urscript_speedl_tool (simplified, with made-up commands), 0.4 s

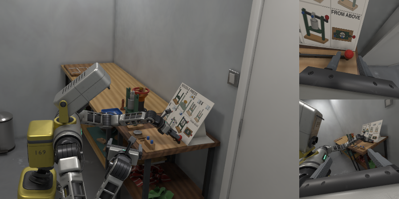R -56 635 1185, 1 7 100, 99 15 -2, 110. L 217 858 1763, 78 60 21, 26 0 -96, 50. Base. Camera 1746, 2 34 94, 100 -7 0

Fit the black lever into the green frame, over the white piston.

right: speedl(in_tool([0.000, 0.000, 0.000, 0.00, 0.00, 0.00]), a=5)
right: rq_move(0)
left: speedl(in_tool([-0.005, -0.003, 0.059, 0.00, 0.00, 0.03]), a=5)
left: rq_move(139)
set_base([0.000, 0.000, 0.000])
